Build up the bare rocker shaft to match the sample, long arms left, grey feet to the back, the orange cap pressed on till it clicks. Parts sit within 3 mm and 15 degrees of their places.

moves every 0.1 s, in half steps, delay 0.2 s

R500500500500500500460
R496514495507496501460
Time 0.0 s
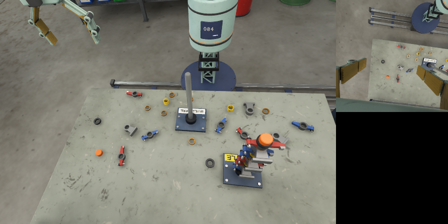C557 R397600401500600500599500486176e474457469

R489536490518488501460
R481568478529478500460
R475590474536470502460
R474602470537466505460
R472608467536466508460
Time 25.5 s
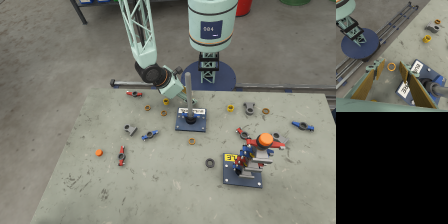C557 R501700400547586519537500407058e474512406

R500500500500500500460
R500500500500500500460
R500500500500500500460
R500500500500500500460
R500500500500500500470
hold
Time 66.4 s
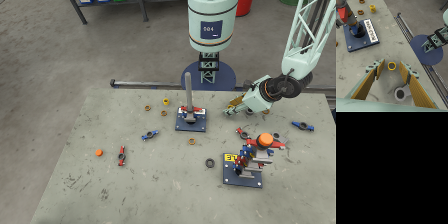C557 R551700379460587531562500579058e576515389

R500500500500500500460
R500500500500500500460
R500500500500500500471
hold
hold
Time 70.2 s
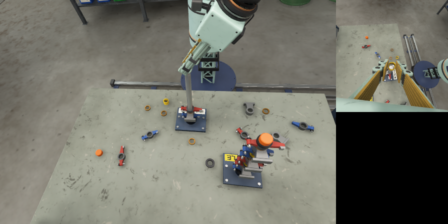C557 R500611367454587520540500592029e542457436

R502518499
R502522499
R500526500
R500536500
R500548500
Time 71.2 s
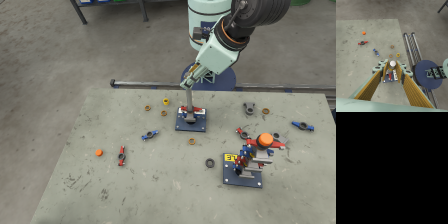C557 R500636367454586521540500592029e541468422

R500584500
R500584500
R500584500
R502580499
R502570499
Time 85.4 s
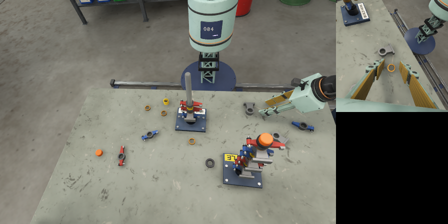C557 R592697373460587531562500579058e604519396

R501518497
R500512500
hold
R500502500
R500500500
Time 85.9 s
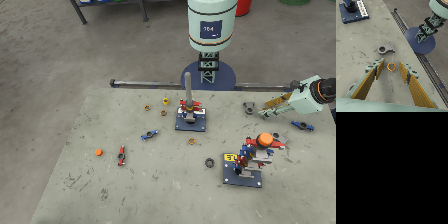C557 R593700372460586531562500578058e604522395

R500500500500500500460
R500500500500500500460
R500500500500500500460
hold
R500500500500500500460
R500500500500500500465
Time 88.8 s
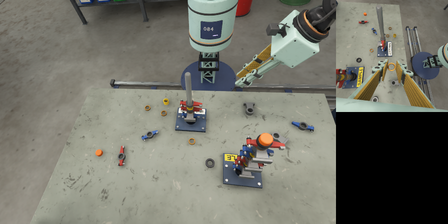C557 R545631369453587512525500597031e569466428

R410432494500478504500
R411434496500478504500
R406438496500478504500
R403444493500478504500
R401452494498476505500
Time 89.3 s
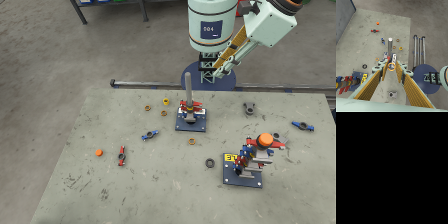C557 R524616368451587504507499600031e555454442

R411470496498478505500
R424486497500482504500
R446502496500486504500
R461506496501492502500
R481504497499496503500
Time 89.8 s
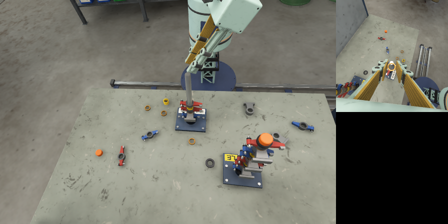C557 R502610367451587495489499599031e544449450

hold
hold
R500500500500500500500
hold
hold
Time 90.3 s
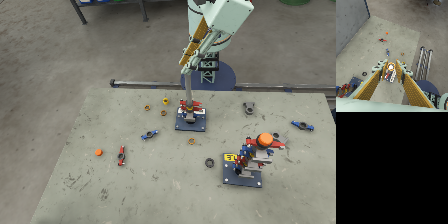C557 R500610367450586494488500599031e544449450

R500508500
R500514500
R500518500
R502518499
R502522499
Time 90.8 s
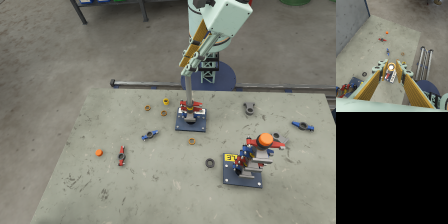C557 R500612367450587495488500599031e543450448

R500528500
R498538501
R500548500
R500564500
R500574500
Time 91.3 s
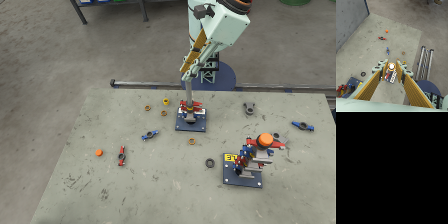C557 R500621367450587495488499599031e543453442

R500580500
R500580500
R500580500
R500578500
R501574502
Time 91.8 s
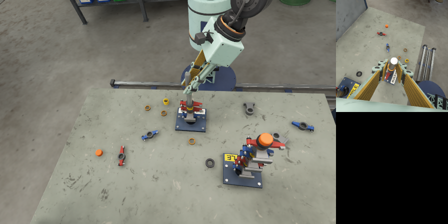C557 R500641367450586495489499599030e543465427

R500570500
R500554500
R501536502
R501516502
R500508500499500498527
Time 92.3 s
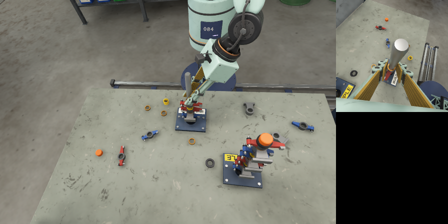C557 R501657367450586495488499599030e543475415

hold
hold
R500500500
hold
hold
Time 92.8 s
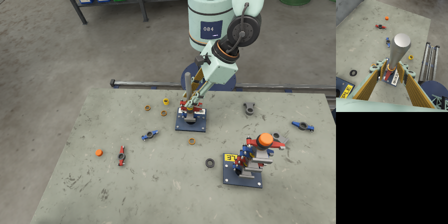C557 R500658367450587494488500599057e543475415

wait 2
R512486501
R526472504
R549462507
R567466507500500500525
R589476508501502502500
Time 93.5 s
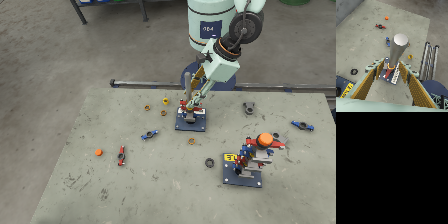C557 R504654367451587494488500599058e546472419

R601490510503504501500
R605514510502508499500
R602536511502510499500
R595554512502510499500
R590566510501510497500
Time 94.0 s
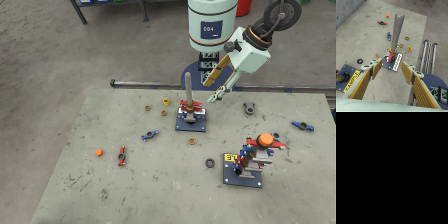C557 R528652370450586495492501600083e565472420

R585570513501512497500
R581576510501512497500
R579578511501510497500
R577578511500510496500
R576580512500510496500
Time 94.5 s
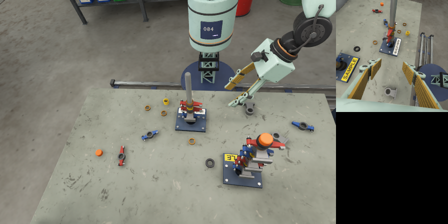C557 R553671373448586501502500600083e584488410

R573578511500510496500
R564570511500508496500
R552556508498508496500
R537542505
R525528502500502496500
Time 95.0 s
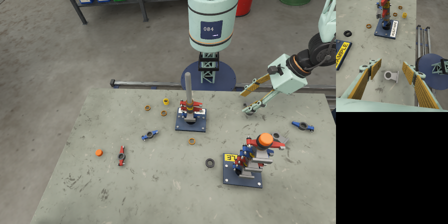C557 R570690377448586506511500599083e600505403

R512514503500502496500
hold
R500500500
hold
R500502500
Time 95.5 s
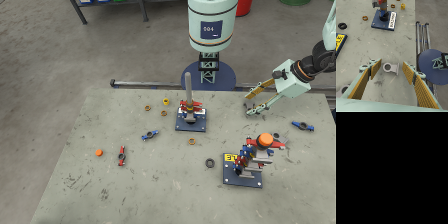C557 R574693377450586506513500599083e602508402

R502514499
R503526497500502500500
R503530497
R501524497500502500500
R500518500
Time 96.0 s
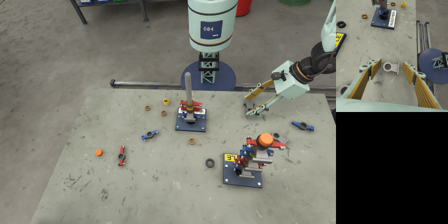C557 R574697376450586507514500599083e603511400

R500512500
hold
hold
hold
R500500500499500498460
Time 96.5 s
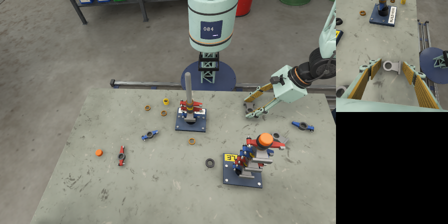C557 R574700376450586507514500599083e603514399

R500500500500500500460
R500500500500500500460
R500500500500500500460
R500500500500500500460
R500500500500500500490
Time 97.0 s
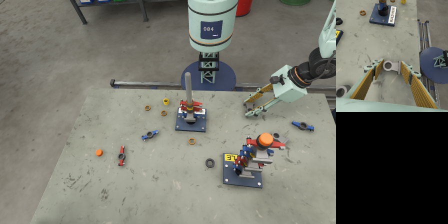C557 R574700377450587507514500599064e603514399

R500500500500500500490
R500500500500500500490
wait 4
R500484500
R500466500
R500442500
R499424498500502500500
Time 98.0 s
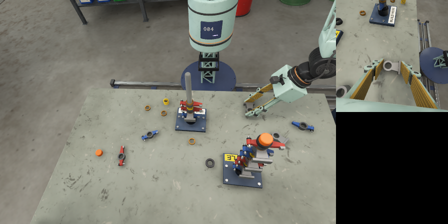C557 R574697377450587507514500599064e603511400

R492402497501512502500
R481392497501526502500
R470396496503542501500
R462408493503554501500
R456422489504560500500
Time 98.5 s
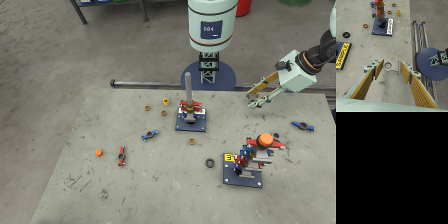C557 R572676376452587511526502597064e593492409

R456434489503562501500
R456442489503562501500
R456446489503562501500
R456448489502562499500
R456450489502560499500
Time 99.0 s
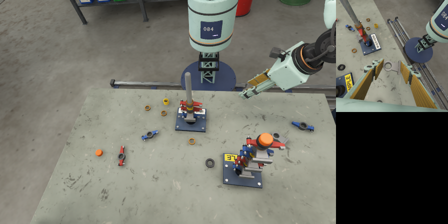C557 R561657374465587535572500570064e572486408

R458448488500560500500
R457450487501560502500
R457448487503560501500
R456450485502560499500
R456450485502560499500
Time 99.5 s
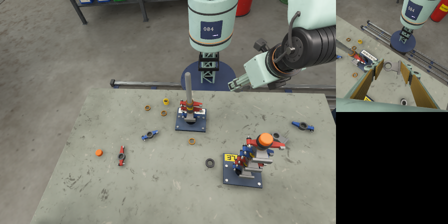C557 R550644370489587548598501522064e551482409

R456448485500560500500
R457448482500560500500
R457446482500560500500
R457448482502560499500
R457446482502560499500
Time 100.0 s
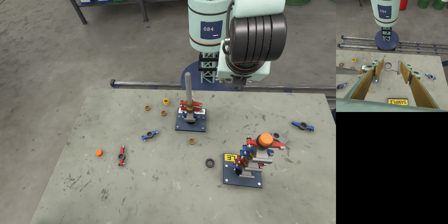C557 R539630366516587546595501467064e532476414

R457446482500558500500
R457448482500558500500
R458450484500560500500
R457454487499560498500
R455458492499560498500
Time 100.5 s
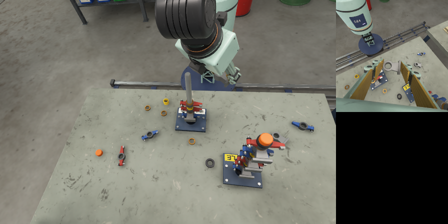C557 R528617361537587532564501423064e517469425

R450464496500560500500
R441474505501560502500
R431484511501556502500
R426498516498548501500
R429508517498538501500
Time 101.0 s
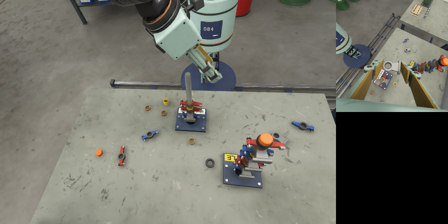C557 R514608360549587508514501401064e506460440

R445510514500526500500
R463508510501516502500
R482506504
hold
hold
